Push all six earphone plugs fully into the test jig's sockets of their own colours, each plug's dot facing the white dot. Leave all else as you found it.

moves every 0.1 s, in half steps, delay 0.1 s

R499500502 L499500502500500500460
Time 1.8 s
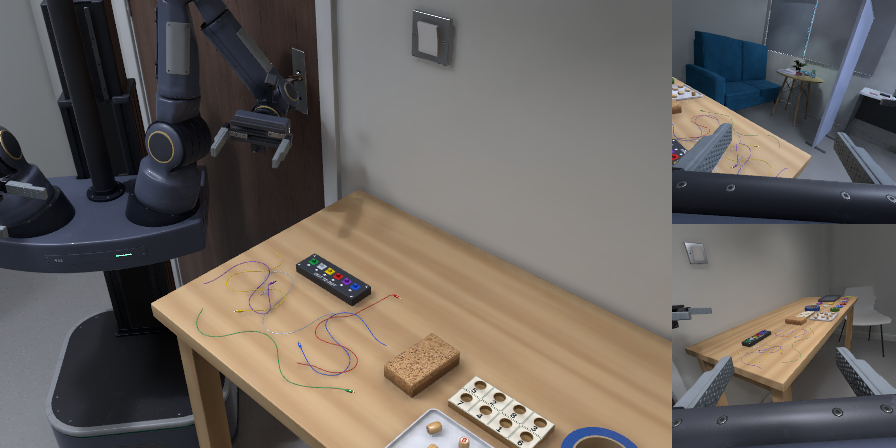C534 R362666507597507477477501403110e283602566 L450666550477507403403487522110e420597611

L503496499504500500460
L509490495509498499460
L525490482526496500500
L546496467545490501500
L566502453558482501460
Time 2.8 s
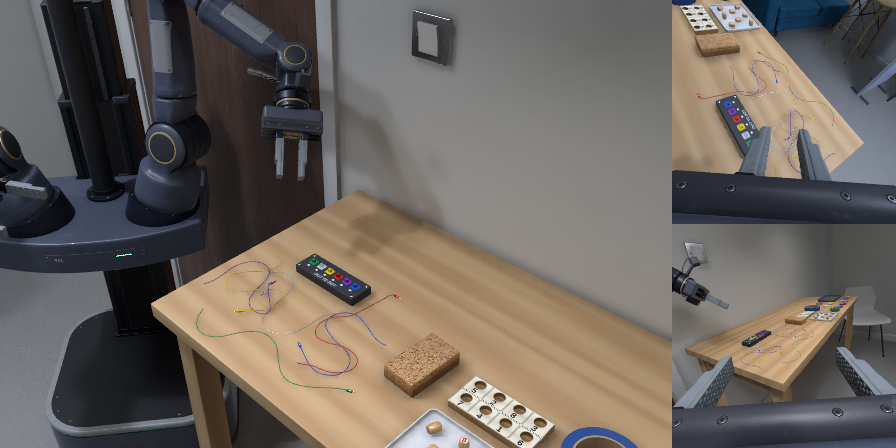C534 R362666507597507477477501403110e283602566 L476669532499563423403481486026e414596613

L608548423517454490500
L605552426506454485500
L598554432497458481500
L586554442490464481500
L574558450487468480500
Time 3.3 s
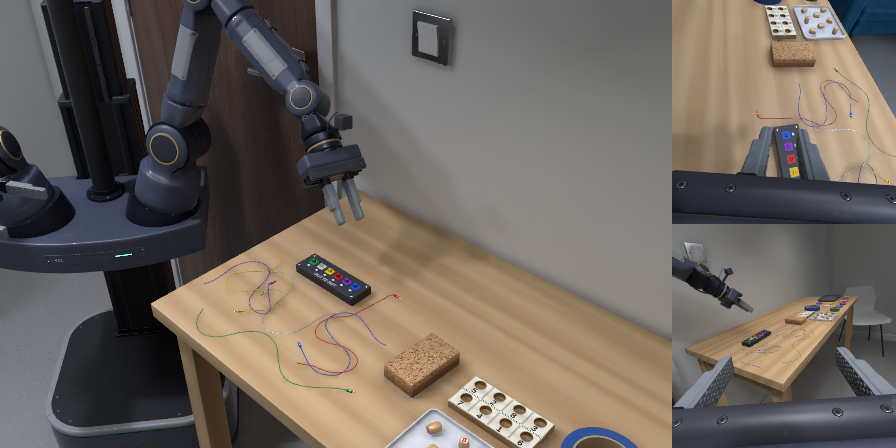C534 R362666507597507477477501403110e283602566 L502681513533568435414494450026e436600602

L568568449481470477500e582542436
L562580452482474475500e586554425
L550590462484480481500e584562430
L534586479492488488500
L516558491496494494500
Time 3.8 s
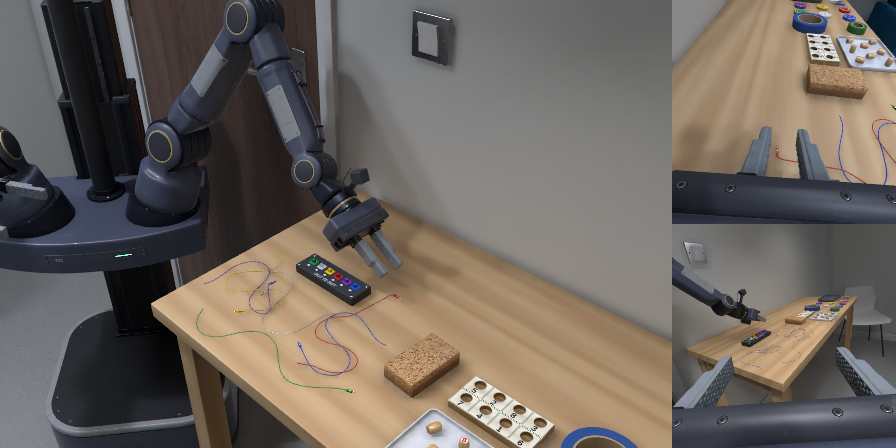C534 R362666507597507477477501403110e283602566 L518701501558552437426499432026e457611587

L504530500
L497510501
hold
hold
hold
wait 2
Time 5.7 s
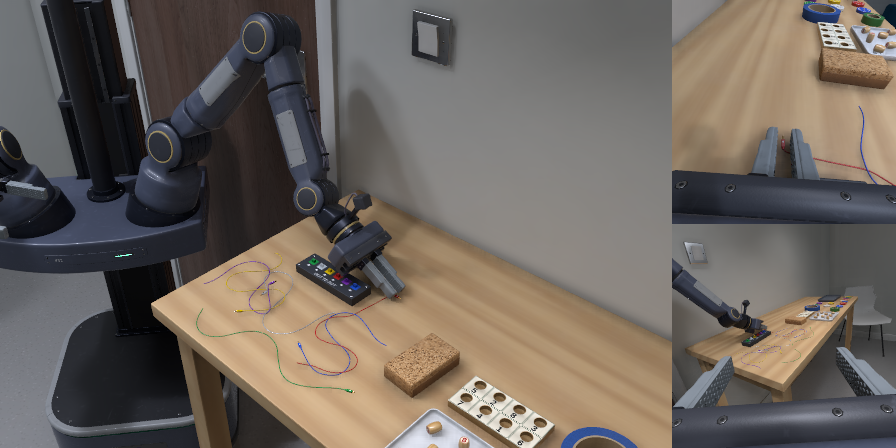C534 R362666507597507477477501403110e283602566 L520710501561550439429500430013e465619581

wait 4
L499500502
L499502502
L497502501
L497502501
L497504501
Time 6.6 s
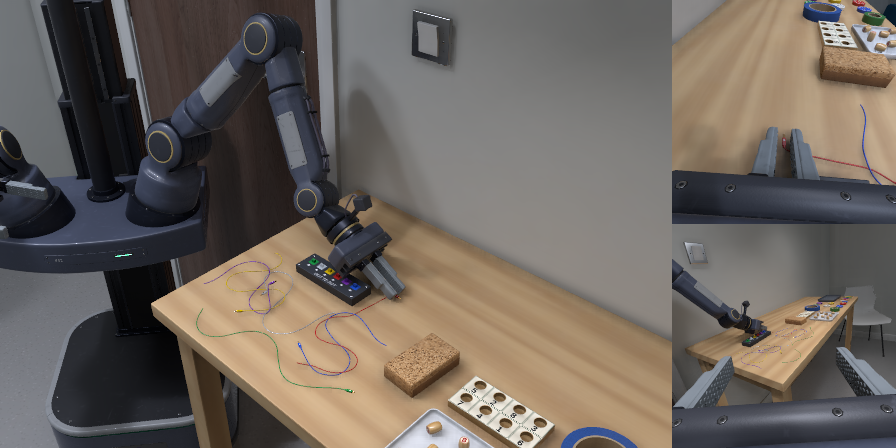C534 R362666507597507477477501403110e283602566 L520711501561550439429500430013e465619581

L499498502
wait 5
L497498501
hold
hold
L498498499500500500487
hold
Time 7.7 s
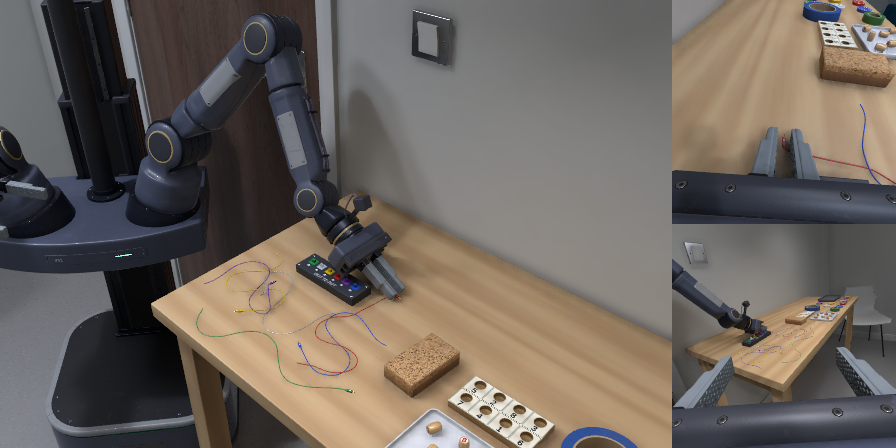C534 R362666507597507477477501403110e283602566 L520711501561550439429500430013e465619581

hold
hold
hold
hold
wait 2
L499488502
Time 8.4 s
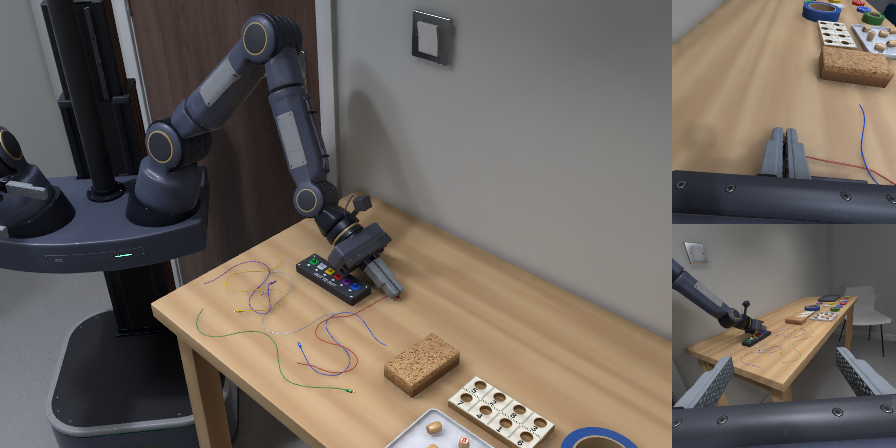C534 R362666507597507477477501403110e283602566 L520711500561550439429500430003e465619580

L497474503
L490444504504506501500
L482424508510516502500
L470414512523532503500
L460426514536546501500
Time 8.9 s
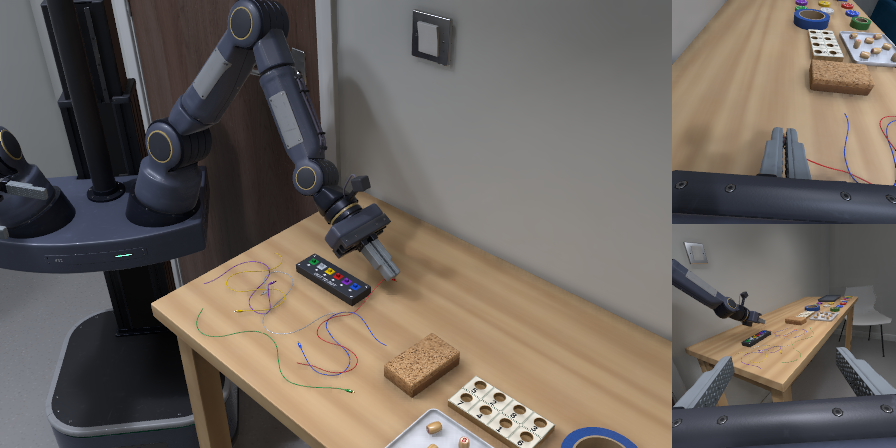C534 R362666507597507477477501403110e283602566 L518699501556554437424503435003e459613585

L455442514547552495500
L457460515553554487500
L457472515558554480500
L463484517558550478500e485492500
L466490514563546478500e495498491
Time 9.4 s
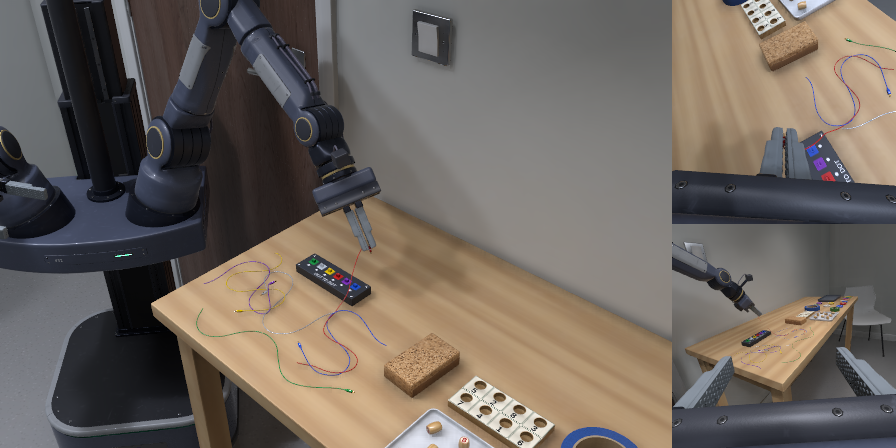C534 R362666507597507477477501403110e283602566 L507688505534577446406530484003e446604591

L471496514565542478500e503504477
L470500510568540482500
L470504510571538483500
L472508510572536488500
L472512510574534493500
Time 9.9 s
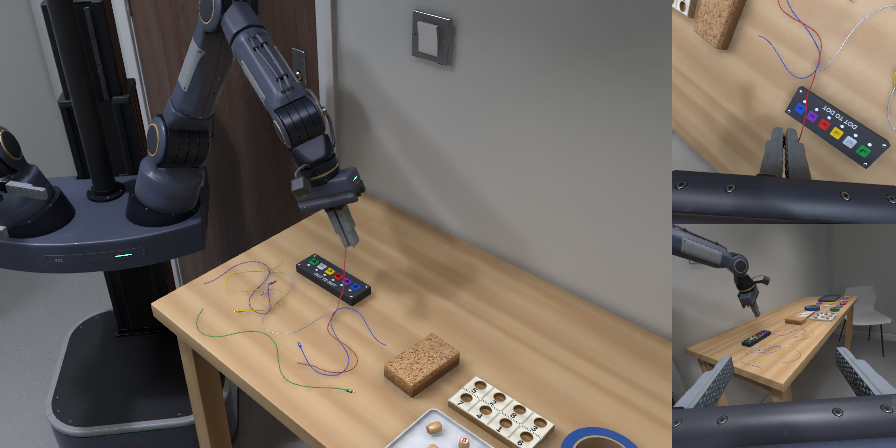C534 R362666507597507477477501403110e283602566 L499687508535593486416538539003e446605584

L472518510576530498500
L472528510575526502500
L474546511557520503500
L477560510535512503500
L484550507516506502500
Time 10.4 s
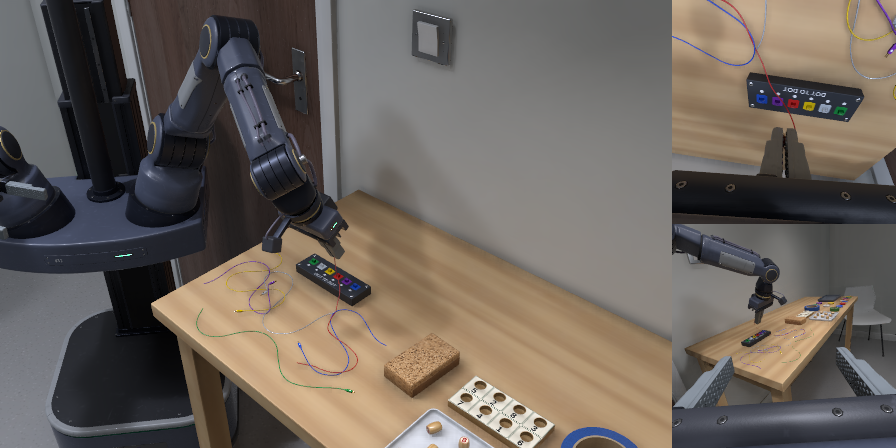C534 R362666507597507477477501403110e283602566 L493695510537588531430504571003e448614562

L492528503
L497510503
hold
L499500502500500500500
L500498500
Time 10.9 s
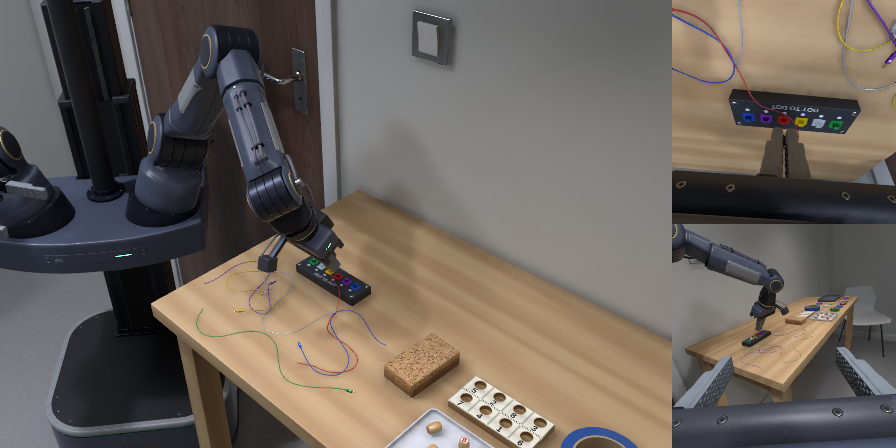C534 R362666507597507477477501403110e283602566 L492701510537586534431501572003e449617558

hold
hold
L501504503503500499500
L503510503503500497500
L503514503503500497500
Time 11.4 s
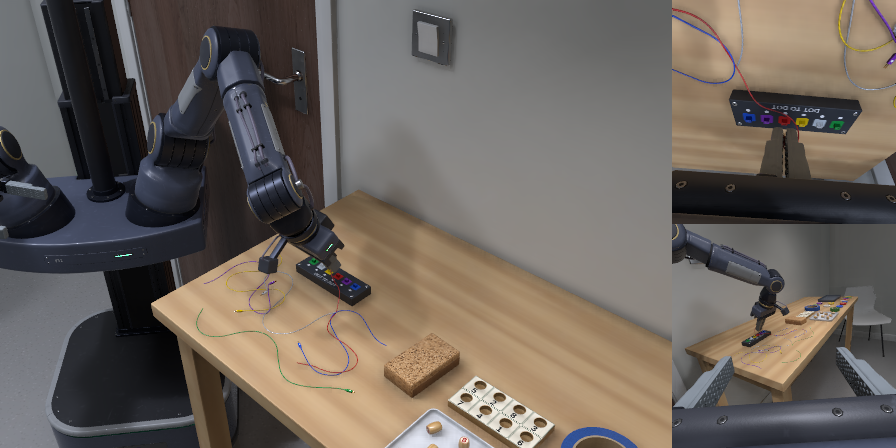C534 R362666507597507477477501403110e283602566 L492702510537586536431500572003e449617557

L501512503e509508495
L499508502
hold
hold
hold
L499502504
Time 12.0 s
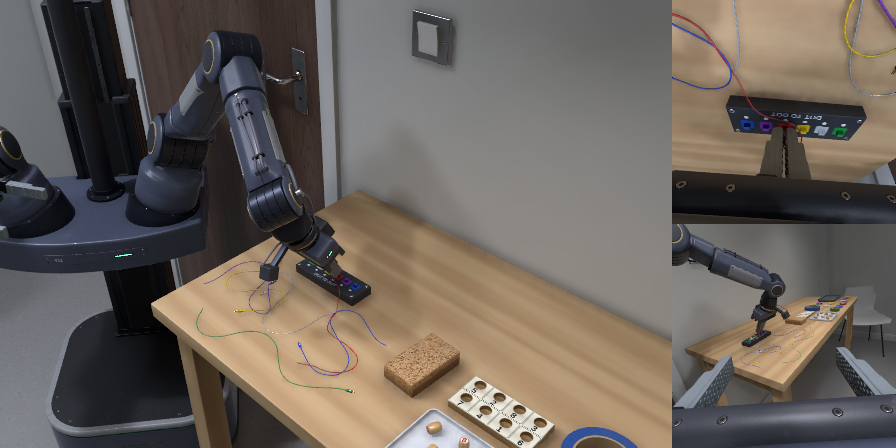C534 R362666507597507477477501403110e283602566 L492704510538585536431500572003e450619556

L500508504
L500512504
L499512502
L497512501
L497510501
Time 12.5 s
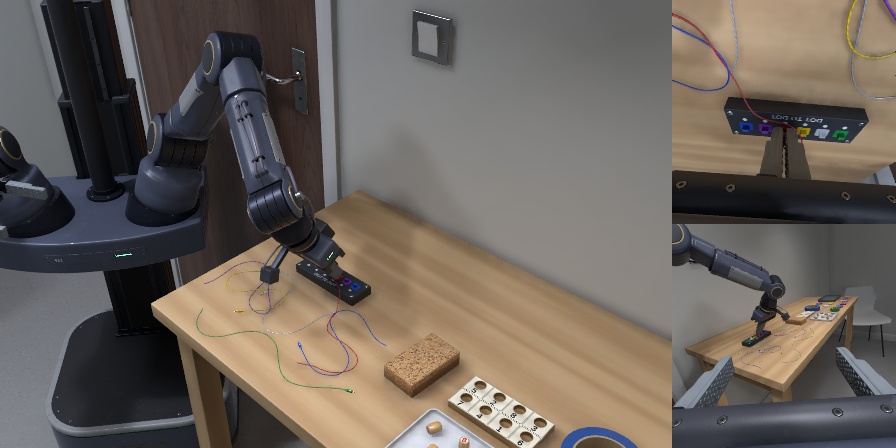C534 R362666507597507477477501403110e283602566 L492706511538585537431500572003e450619556

hold
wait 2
L497508501
L497512501
hold
hold
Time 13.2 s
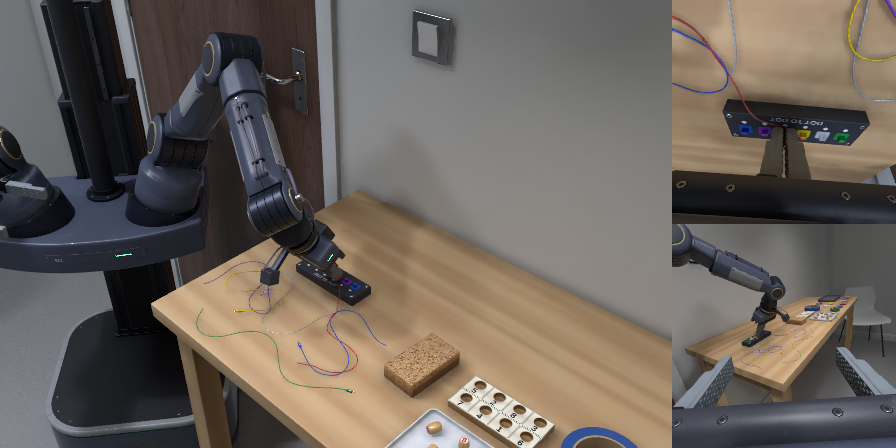C534 R362666507597507477477501403110e283602566 L492706511539585537431500572003e450619555

L499508502
L499502502499500502510
L499502502499500502507
hold
hold
hold
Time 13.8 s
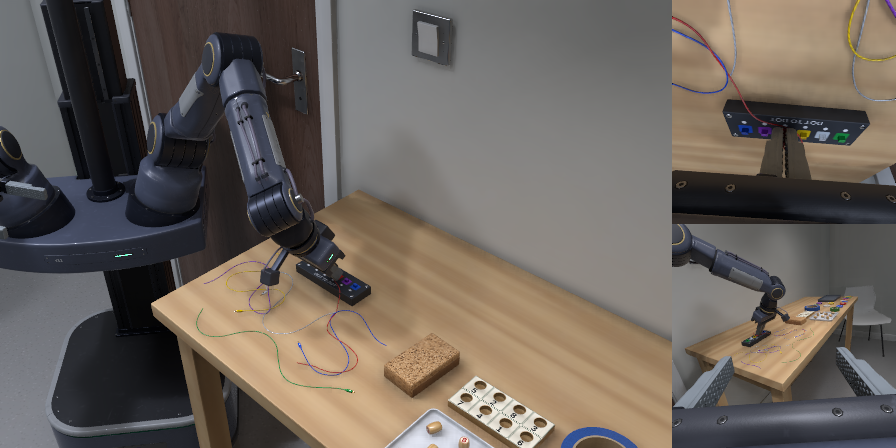C534 R362666507597507477477501403110e283602566 L492706511539585537431500572003e450619555

hold
hold
hold
L496488500
L490474498500500500509
L467450497505500498500
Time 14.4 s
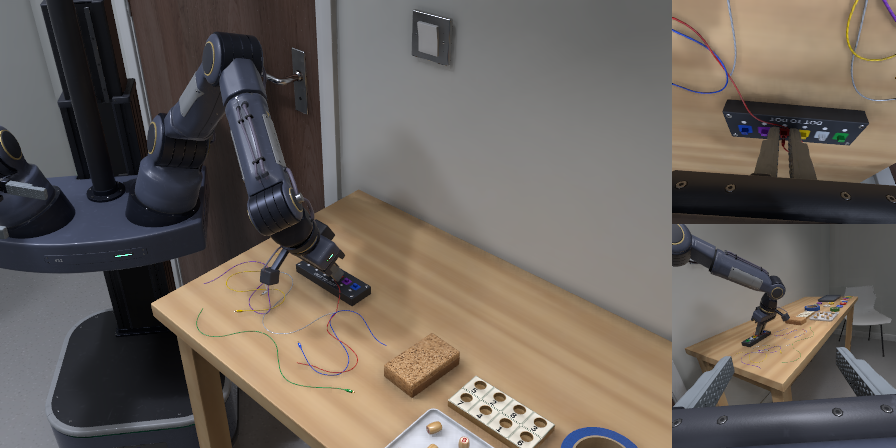C534 R362666507597507477477501403110e283602566 L492705511538585537431500572009e450619555

L437436501510500496500
L400458512516506491500
L382500526520512488500
L396542527508518490500
L429562521493518495500e488494504
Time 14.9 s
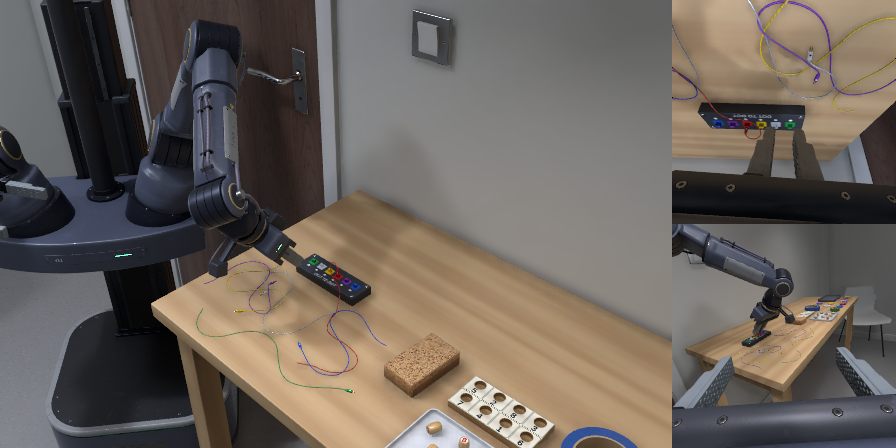C534 R362666507597507477477501403110e283602566 L471698513546578543435496576018e442614556

L462554515492512499500
L486532507496506500500
L497512501
hold
hold
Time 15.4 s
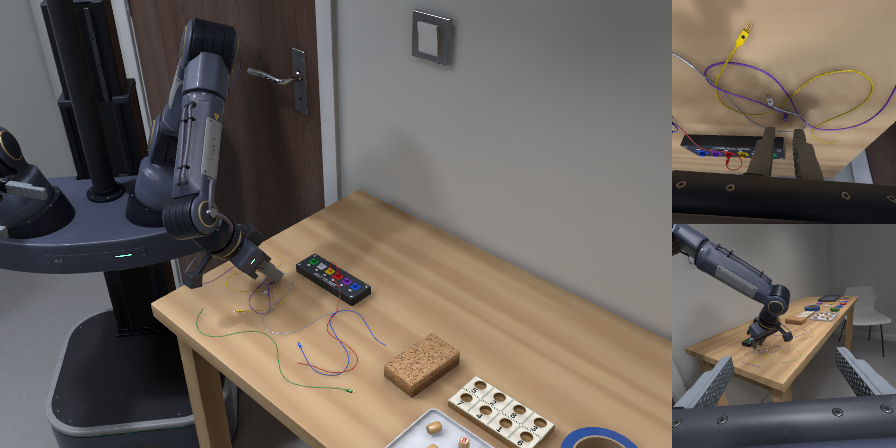C534 R362666507597507477477501403110e283602567 L464708515550579536441500581018e440614556

hold
L501510503500500500494
L501520503
L501520503
L501512503
hold
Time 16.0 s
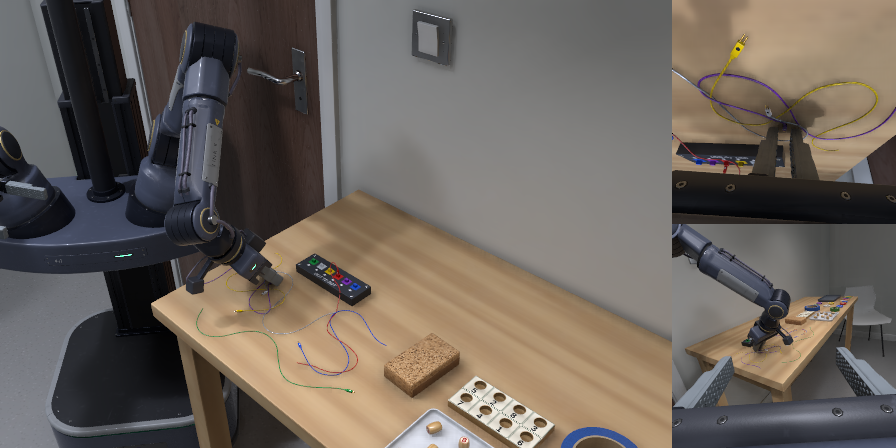C534 R362666507597507477477501403110e283602567 L465711515550579536441500581012e440615554

L499504502
hold
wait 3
L499502502
L499500502499500502487
L499498502
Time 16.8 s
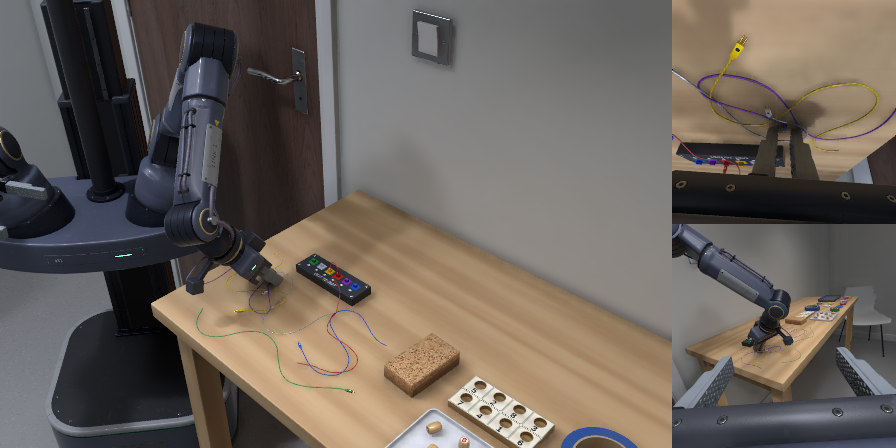C534 R362666507597507477477501403110e283602566 L465711515550578536441500581012e440615554

hold
hold
hold
hold
hold
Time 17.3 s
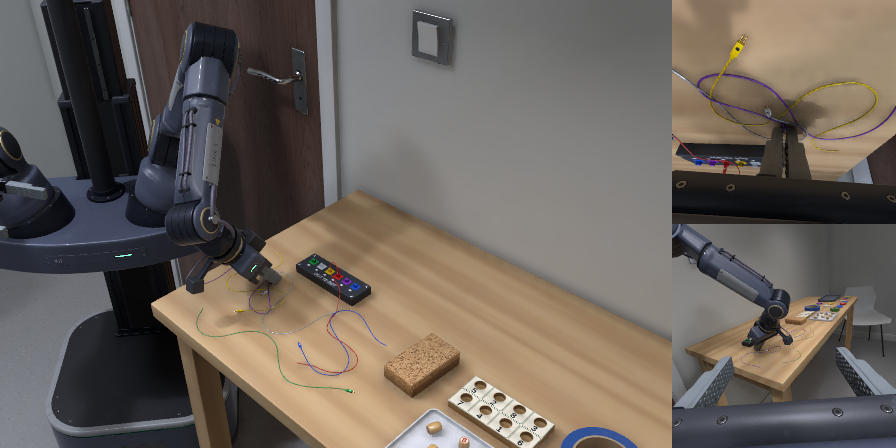C534 R362666507597507477477501403110e283602567 L464711515550579536441500581003e440615554

hold
L501492496500502500500
L504484489500510500500
L513482468499532504500
L519486452496556505500
L526492439496572505500
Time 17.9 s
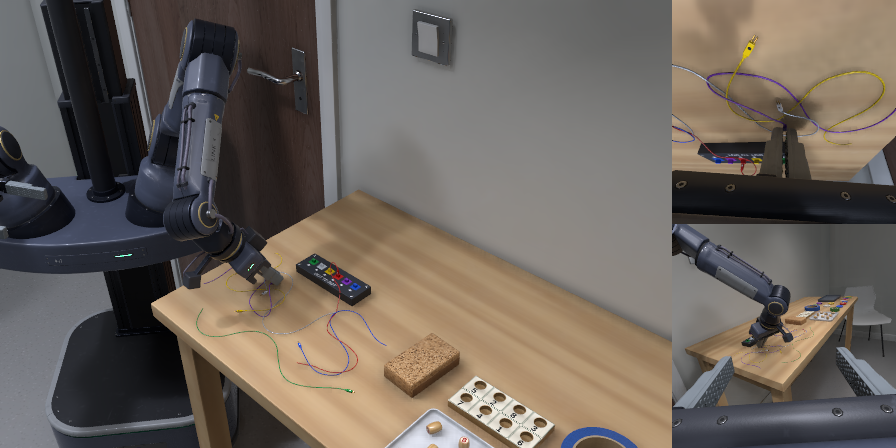C534 R362666507597507477477501403110e283602567 L466709511553580528454499589003e440614556

L530498436497578501500
L535506439500574496500
L539510447499562493500
L533510466500538494500
L521504485499514497500
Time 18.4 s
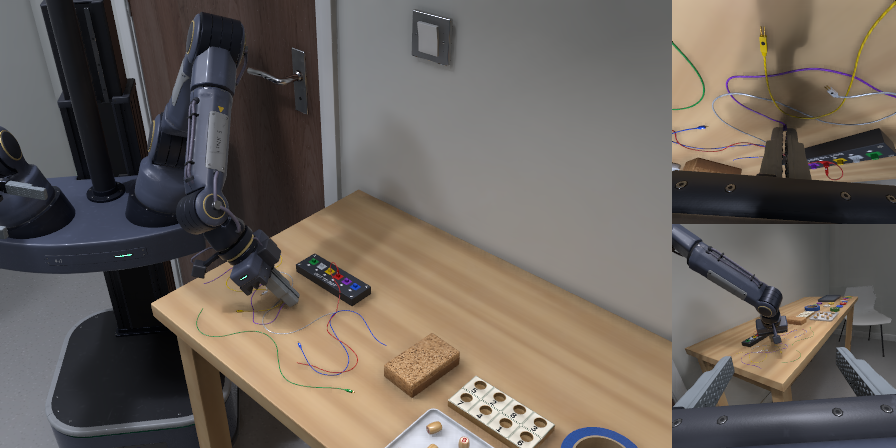C534 R362666507597507477477501403110e283602567 L475710496561579492513500599003e443612560

L520504493
L523504496
L524504499500500500500
L522502500500500500510e513506499
hold
